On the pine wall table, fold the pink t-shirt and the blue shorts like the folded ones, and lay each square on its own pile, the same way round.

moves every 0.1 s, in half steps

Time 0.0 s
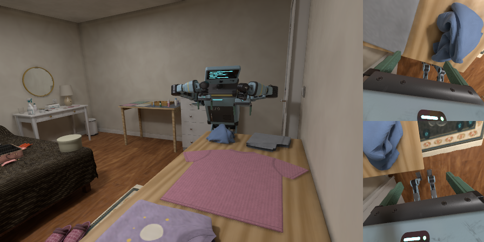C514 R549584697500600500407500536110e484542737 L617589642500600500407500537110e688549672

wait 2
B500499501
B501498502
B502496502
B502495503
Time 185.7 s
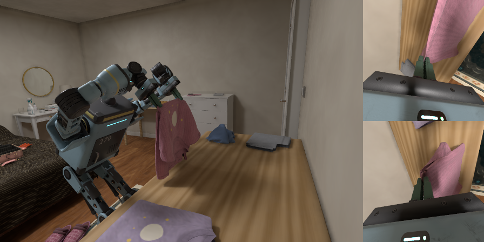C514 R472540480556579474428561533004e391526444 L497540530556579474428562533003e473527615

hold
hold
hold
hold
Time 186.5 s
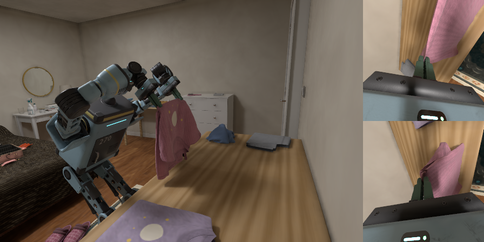C514 R472540480556579474428562533004e391526444 L497540530556579474428562533003e473527615

hold
hold
hold
hold
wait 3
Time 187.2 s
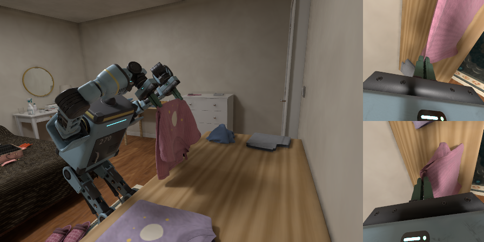C514 R472540480556579474428562533004e391526444 L497540530556579474428562533003e473527615

R490500506502500506500 L489500504502500506500
R476500511505500513500 L476500511505500513500
R469500514508500516500 L469500514508500516500
R465502515510500520500 L466502517510500520500
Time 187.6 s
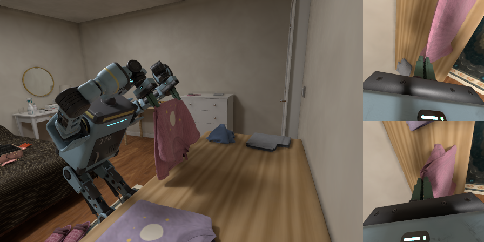C514 R468540482550584477424555535004e391525444 L493540532550584477424555535003e473526615

R463506516510502522500 L463504516510500522500
R462508519511502524500 L462508519511500524500
R460510520513500527500 L458510520513500527500
R458510520513500529500 L458510518513500529500
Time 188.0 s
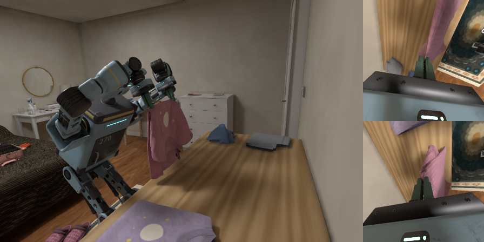C514 R460541486534593484416537539004e392525445 L484541536534593485416537539003e473526613

R458514520514500531500 L458514518514502531500e499500492
R457518521515500533500 L458516520515502533500e500500496
R458520520515502533500 L459518522515500533500e497494499
R460520520515502533500 L460522518515500533500e498496501
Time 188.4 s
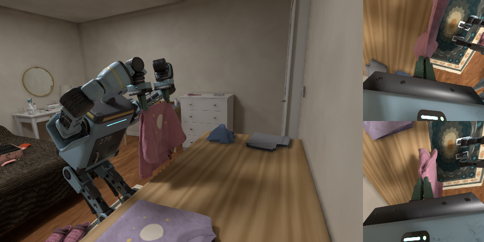C514 R450545491511599494410513542004e394526446 L475545541511599495410512543003e473525612

R463528516511500524500 L463528516511500524500
R465536515506500510500 L465536515504500511500
R466550517 L468550517501500504500
R468560517501500502500 L468560517
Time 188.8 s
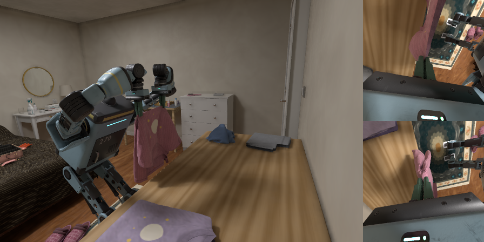C514 R443553494501600500410501543004e394530443 L468553544501600500410501543003e474528615

R471568513e489526476 L473568513
R475572512e490526478 L476570509e510524522
R478568510e491528478 L478570509
R482564509e495528481 L482564509
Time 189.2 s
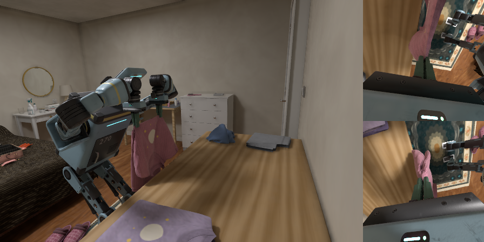C514 R437568497500600499410501543004e392536438 L462568547501600500410501543003e477534620

R486562508 L486562508
R488560507 L488560507
R487556505 L490556506
R489552504 L489552504
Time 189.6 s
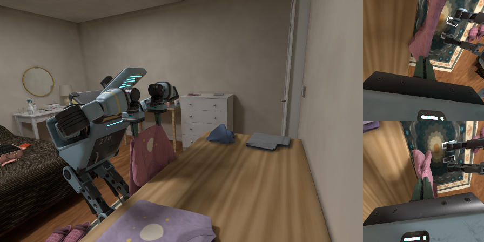C514 R434581498500600499410501543004e392542436 L459581548500600500410500543003e479540622

R491550504 L491550504
R493546505 L493548505
R493542505 L495542504
R494538502e498512494 L496538501
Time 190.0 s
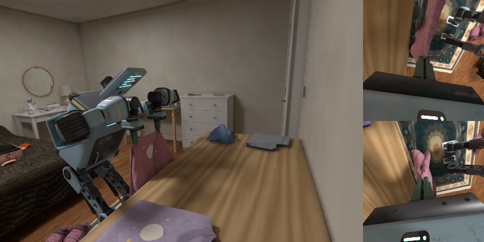C514 R433591499500600499410501543004e392547434 L458591549500600500410500543003e481546622

R498534501 L498534501e502510499
R498528501 L498530501
R498516501 L498516501
hold
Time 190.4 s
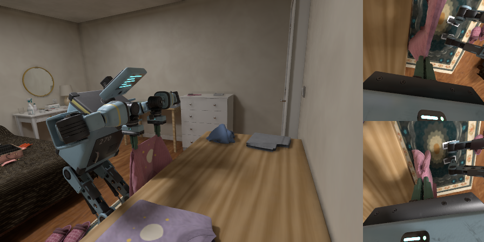C514 R432597499500600499410501543004e392549433 L457597549500600500410500543003e481548622

hold
R500500500
hold
R500500500501500502500
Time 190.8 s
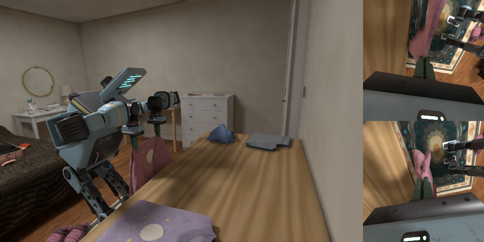C514 R432597499500600499410501543004e392549433 L457597549500600500410500543003e481548623

hold
hold
L500500500
hold
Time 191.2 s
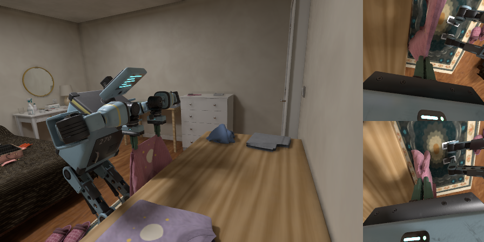C514 R432597499500600500410500543004e392549433 L457597549500600500410500543003e481548623

hold
hold
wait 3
B505500500
B516500500
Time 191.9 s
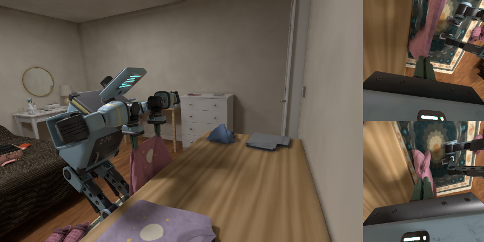C514 R433597499500600499410500543004e393549433 L458597549501600500410501543003e482548622

L504500499501500502500 B531500500
B545500499
B555500499
L504502499 B559500499
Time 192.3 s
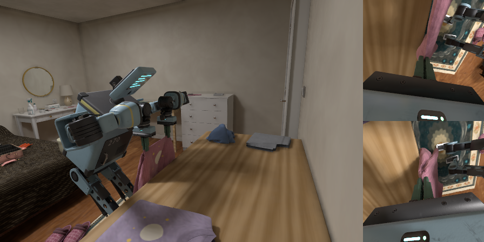C514 R452597490500600500410500543004e409549426 L476597540500600500410500543003e498548615

B559500499
B554500499
B546500499
B534500500
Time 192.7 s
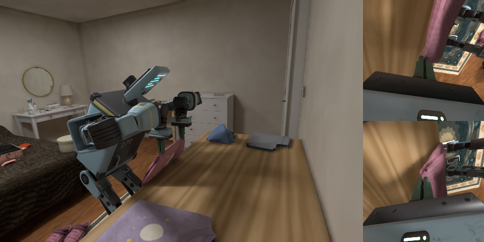C514 R472597480499600500410500544004e429549416 L497597530499600500410499543003e519548604

B520500500
hold
hold
hold
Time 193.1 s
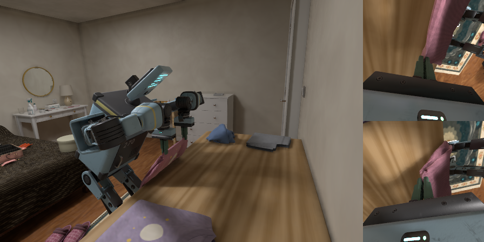C514 R474597479500600500410500544004e434549413 L499597529500600500410500543003e524548602

hold
hold
hold
hold
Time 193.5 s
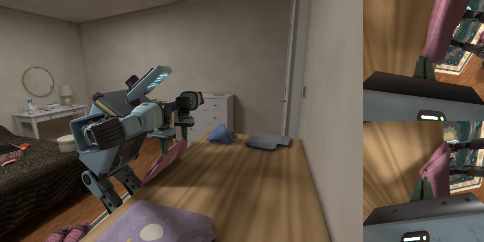C514 R474597479500600500410500544004e434549413 L499597529500600500410500543003e524548602

hold
hold
hold
R512502493 L513502495
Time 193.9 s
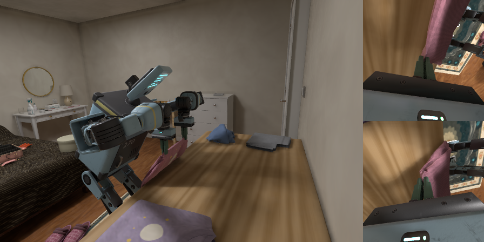C514 R474597479500600500410500544004e434549413 L499597529500600500410500543003e524548602

R527504487 L527504487
R536506482 L536506482
R542506480 L542506480
R545508478 L546508480
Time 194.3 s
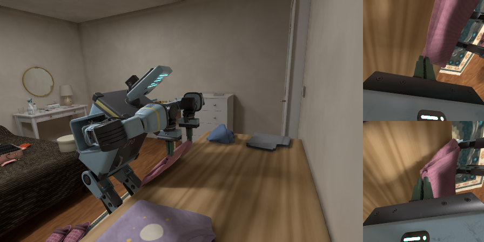C514 R482598475499600500410500544004e435551414 L508598525499600500410499543003e524550600

R549512477 L550512479
R555516475499498498500 L555516475
R558518471 L558518473e502506482
R559520471e517510511 L560520473
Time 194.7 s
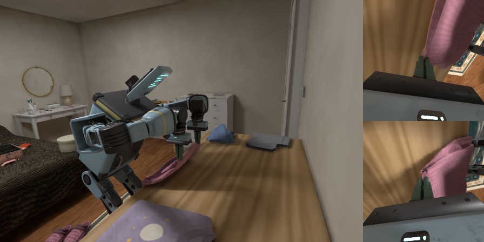C514 R494602469500600500410500543004e438554415 L519602520499600500410499543003e525552597

R559522471e520508514 L560522473
R561526470500500500500e523512515 L559526471
R561532470501500502500e524516519 L562532472501498502500
R559538471501500504500 L560538473
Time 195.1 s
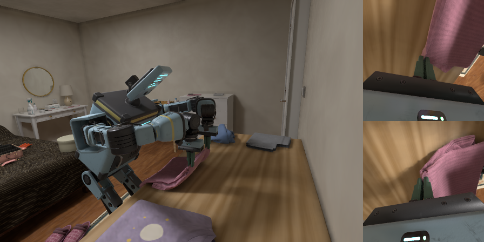C514 R507608463498600501410498543004e443557419 L533608513498600501410498543003e525555591

R560538473 L558538473501500502500
R556546472501500502500 L556544474503500503500
R552546474501500504500 L555546475503500503500
R548546475 L549544477501500502500
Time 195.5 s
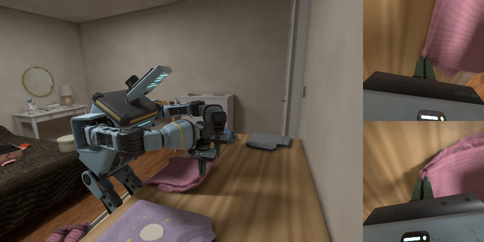C514 R519618458495600502410495543004e450562424 L544618507495600502410495543003e525561582

R545542478501500502500 L545542478501500502500
R540542480501500502500 L540542482501500502500
R536542482501500502500 L537540484501500502500
R532538483501500502500 L533538485501500502500
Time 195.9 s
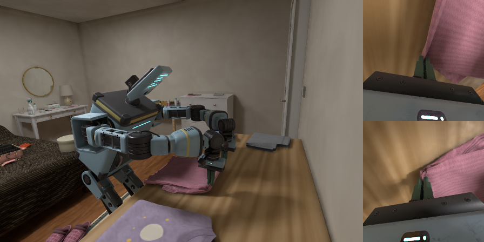C514 R528627454494600503410493543004e456568431 L553627504493600503410492543003e523567573

R528534485499500503500 L529534487
R524532489 L524532489
R519526493501500502500 L518526491501500502500
R510516494 L511516496
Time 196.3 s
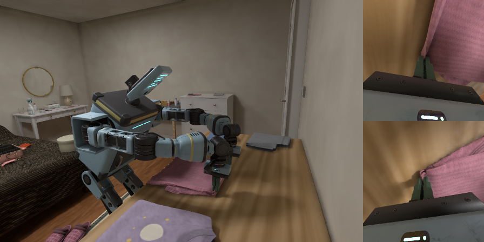C514 R532633451492600504410491543004e460572438 L557633501492600503410491543003e521572565

L504504499
R500500500
hold
hold
hold
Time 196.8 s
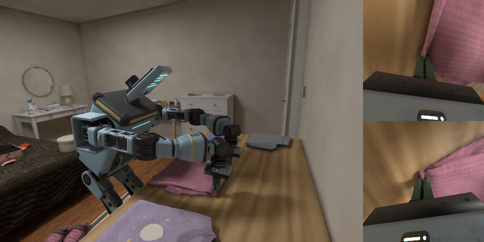C514 R533633451492600504410491543004e461572438 L557633501492600503410491543003e521572564

R500500500499500498510 L500500500499500498510
R500500500499500496520 L500500500499500496520
L500498500
R500498500499500496508 L500496500499500496508
